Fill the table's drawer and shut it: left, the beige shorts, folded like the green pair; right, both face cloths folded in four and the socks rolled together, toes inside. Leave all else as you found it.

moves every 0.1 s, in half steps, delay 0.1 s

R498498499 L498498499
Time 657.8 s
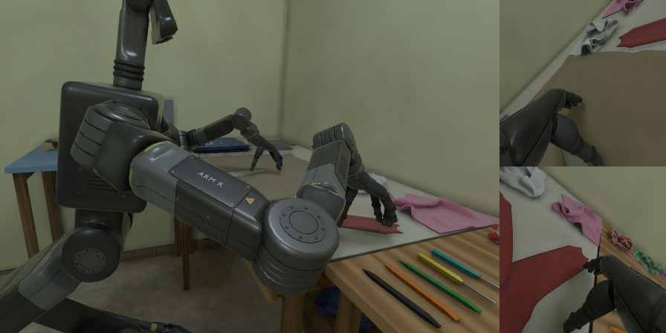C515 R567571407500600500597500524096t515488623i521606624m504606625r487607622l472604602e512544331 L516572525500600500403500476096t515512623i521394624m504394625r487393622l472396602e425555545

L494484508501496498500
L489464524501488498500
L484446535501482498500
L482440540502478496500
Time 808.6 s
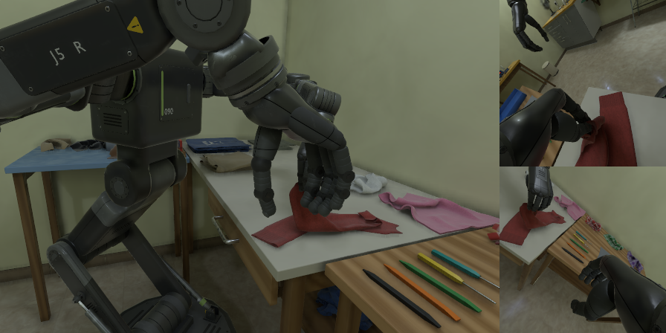C515 R510528328500600500592500540040t515520624i521574625m504574626r487575622l472577609e416504320 L532552412500600500535500594000t517462625i522451625m507450627r488453622l473451609e537493510

L493498515500534500500e500508489
L493498515500534500500
L493498515500532500500
L493498515500532500500
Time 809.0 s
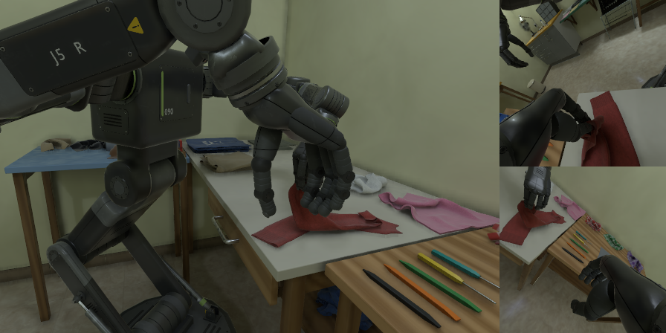C515 R510528328500600500592500540040t515520624i521574625m504574626r487575622l472577609e416504320 L531552415500600500557500582000t517462625i522451625m507450627r488453622l473451609e537496509

L494498513500530500500
L492502512500530500500
L488506512500530500500
L484510510500528500500
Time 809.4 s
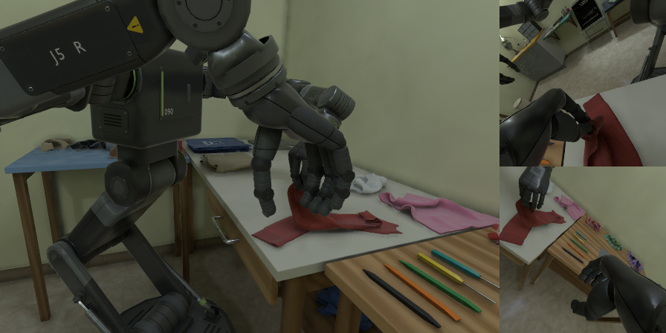C515 R510528328500600500592500540040t515520624i521574625m504574626r487575622l472577609e416504320 L530552417500600500574500567000t517462625i522451625m507450626r488453622l473451609e537498506

L482516511502528501500e499506482
L480520511502526501500e499506484
L478520510500526500500
L478520510500524500500
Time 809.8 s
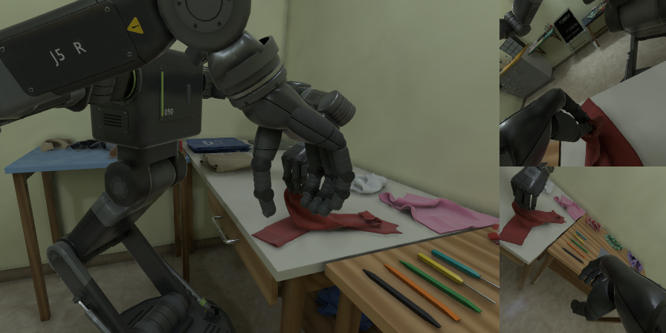C515 R510528328500600500592500540040t515520624i521574625m504574626r487575622l472577609e417504320 L527555419499600501586500551000t517462625i522451625m507450626r488453622l473451609e537500503

L481518509500522500500
L489510506500514500500
hold
hold
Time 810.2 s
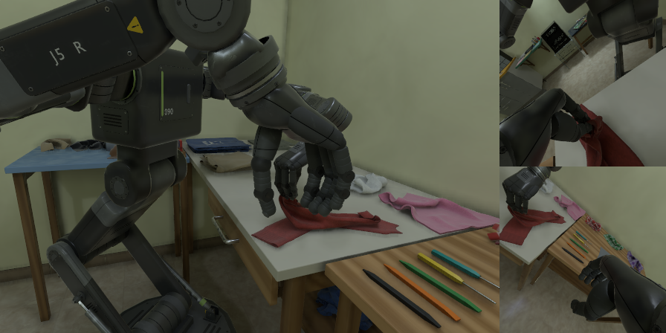C515 R510528328500600500592500540040t515520624i521574625m504574626r487575622l472577609e417504320 L523559420499600501593500538000t517462625i522451625m507451626r488453622l473451609e537503501

L498498504
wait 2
L503492493498496499500
L508484482498492499500
L512480473500486500500
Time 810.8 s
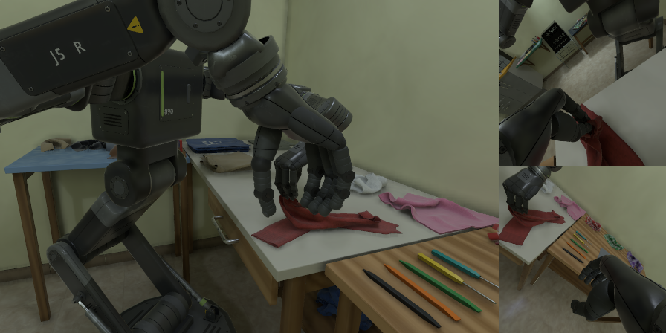C515 R510528328500600500591500540040t515520624i521574625m504574626r487575622l472577609e417504320 L524559419500600500592500539000t517462625i522451625m507451626r488453622l473451609e537503501

L514480469500484500500
L515482467499482497500
L512486464499482497500
L510492463498480499500e497490477
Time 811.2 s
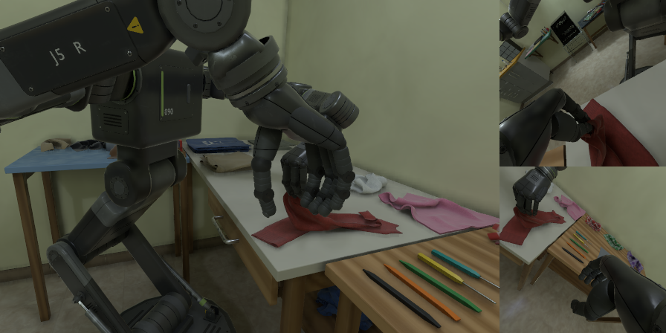C515 R510528328500600500592500540040t515520624i521574625m504574626r487575622l472577609e417504320 L527555412500600500587499550000t517462625i522450625m507451626r488453622l473451609e536501497

L508496462498480499500
L508502464498478499500
L506508463500476500500
L503514464500476500500
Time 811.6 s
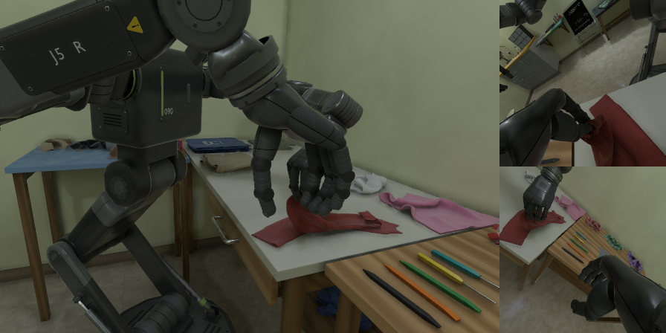C515 R510528328500600500592500540040t515520624i521574625m504574626r487575622l472577609e416504320 L529555403500600500578500563000t517462625i522450625m507450626r488453622l473451609e536500492

L500518465498478499500
L500524467498478499500
L499526469500480500500
L495528472500480500500
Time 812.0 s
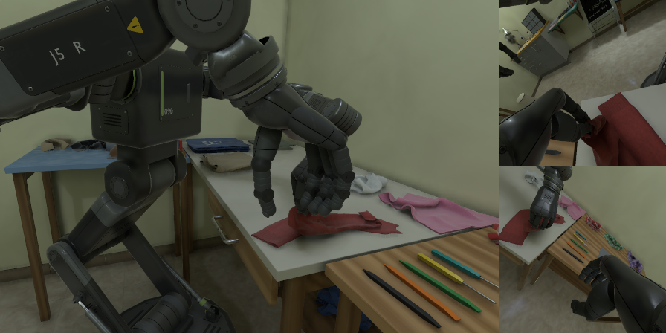C515 R510528328500600500592500540040t515520624i521574625m504574626r487575622l472577609e416504320 L529560396500600500567500574000t517462625i522450625m507450626r488453622l473451609e535502487

L495530473498482499500e495508482
L497520483498488499500
L498506495
hold
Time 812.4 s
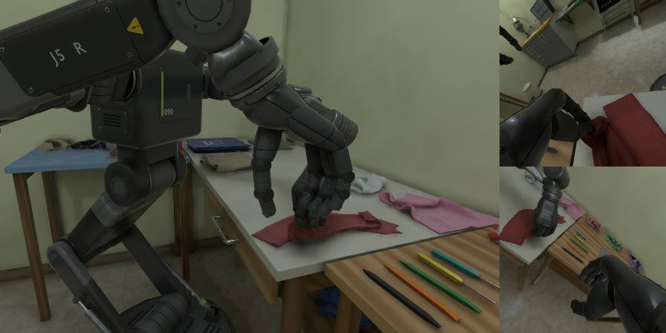C515 R510528328500600500592500540040t515520624i521574625m504574626r487575622l472577609e417504320 L529565391500600500559500581000t517462625i522450625m507450627r488453622l473451609e534504484

hold
hold
L494508504
L489518506500504500500
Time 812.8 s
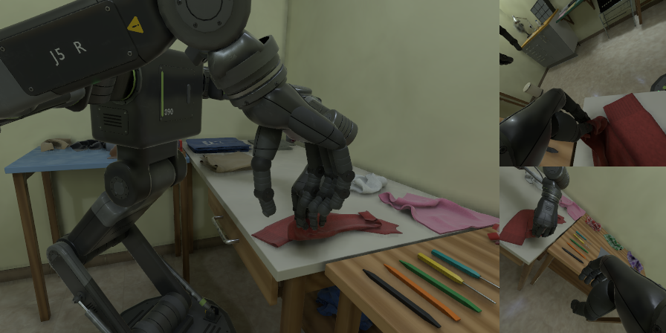C515 R510528328500600500591500540040t515520624i521574625m504574626r487575622l472577609e417504320 L529565391500600500559500581000t517462625i522450625m507450627r488453622l473451609e534504484

L485526509
L486524507500504500500
L486524507500504500500
L489520506498506499500
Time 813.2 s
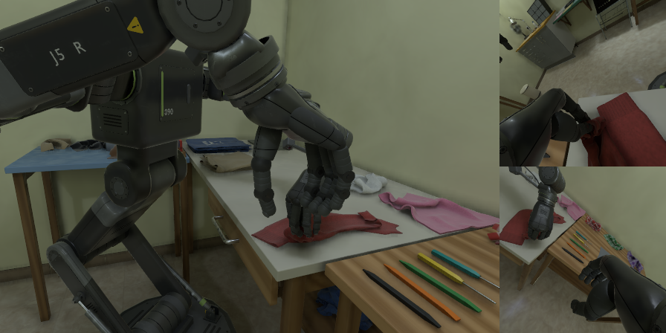C515 R510528328500600500592500540040t515520624i521574625m504574626r487575622l472577609e417504320 L526571392500600500561500579000t517462625i522450625m507450627r488453622l473451609e533507484

L491512505
hold
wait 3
Li497519491r500499500l500499500
Lt501476489i498509496m497504496r499493501l498494501
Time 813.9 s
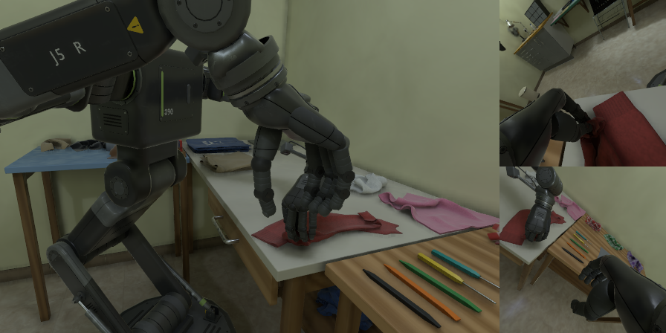C515 R510528328500600500592500540040t515520624i521574625m504574626r487575622l472577609e417504320 L525573392500600500563500578000t517462625i522450625m507450626r488453622l473451609e533509484

Lt499500497i500488501m497488499r499482501l497483502
Lt498518499i500477500m499478499r499474500l499478501
Lt499523500i500477499m499481500r500479500l502479499
Lm500486500r501490499
